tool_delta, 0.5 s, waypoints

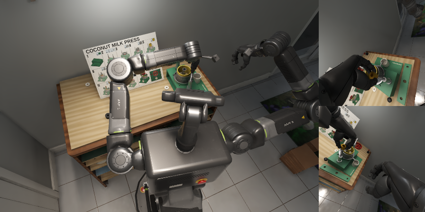R 387 657 680, 0 100 0, -36 0 93, 28, tips 15 25 124, 24 68 125, 7 68 125, -10 40 66, -22 40 59. L 186 728 721, 0 100 0, -29 0 -96, 15, tips 15 -31 125, 24 -60 126, 6 -62 125, -10 -43 56, -22 -42 51. Base. Camera 977, 1 83 55, 100 -1 0

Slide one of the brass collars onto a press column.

R500500500500500500500t500499500i500500500m500500500r500500500l500500500 L502499512500501500485t500485495i498508497m500506497r500500500l501500500 B500500500
